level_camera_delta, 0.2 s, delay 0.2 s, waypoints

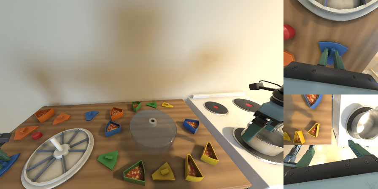R 401 281 208, 1 100 0, 95 -1 31, 110. L -595 456 189, -1 100 0, 11 0 -99, 19. Base. Camera 477, 0 53 85, 100 0 0

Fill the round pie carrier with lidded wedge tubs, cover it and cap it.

R499500500 L501490500500500500481 B500500500
